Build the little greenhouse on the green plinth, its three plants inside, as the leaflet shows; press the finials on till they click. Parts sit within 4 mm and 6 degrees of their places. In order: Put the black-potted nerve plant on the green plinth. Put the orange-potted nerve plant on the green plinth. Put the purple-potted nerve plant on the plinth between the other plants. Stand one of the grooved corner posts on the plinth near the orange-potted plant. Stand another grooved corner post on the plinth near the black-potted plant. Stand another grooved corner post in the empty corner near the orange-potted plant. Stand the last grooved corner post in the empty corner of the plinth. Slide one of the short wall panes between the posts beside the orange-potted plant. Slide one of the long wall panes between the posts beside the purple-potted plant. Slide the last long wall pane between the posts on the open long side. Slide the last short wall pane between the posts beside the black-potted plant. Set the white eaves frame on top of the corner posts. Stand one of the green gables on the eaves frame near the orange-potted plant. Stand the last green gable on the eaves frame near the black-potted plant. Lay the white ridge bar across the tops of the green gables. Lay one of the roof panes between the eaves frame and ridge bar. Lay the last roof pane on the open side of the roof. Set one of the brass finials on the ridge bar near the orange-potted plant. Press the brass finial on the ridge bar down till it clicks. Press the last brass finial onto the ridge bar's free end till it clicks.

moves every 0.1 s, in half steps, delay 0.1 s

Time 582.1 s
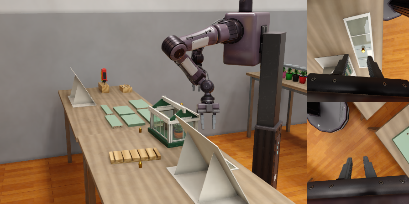C515 R571634820500600500405500531026e626527852 L569654671503595469600500509044e527545644

L520556456500470500500e544510445
L518554460500476500500e534512465
L515552469500484500500e523518481
L510542480e516518488
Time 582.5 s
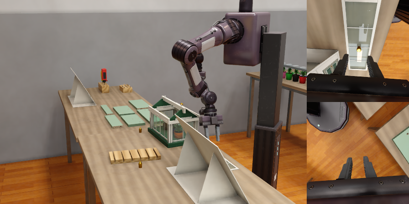C515 R571634820500600500405500531026e626527852 L573666661509595470595500530044e535549635

L506530488503498500500
L504518495
L503508498
hold
